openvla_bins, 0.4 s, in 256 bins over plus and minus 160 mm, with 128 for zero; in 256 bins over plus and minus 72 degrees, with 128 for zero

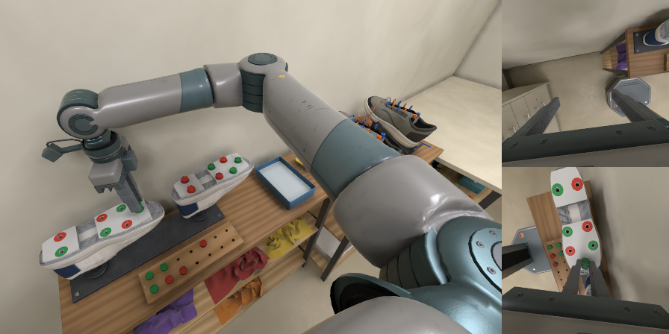R -298 93 578, 0 72 69, -22 -67 70, 20. L -649 305 202, 0 72 69, 83 -38 40, 128. Base. Head -33 44. Camera 657, 0 -72 -69

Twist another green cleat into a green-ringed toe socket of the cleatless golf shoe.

128 133 131 128 128 128 0 128 128 128 128 128 128 255 128 128 128 128 128
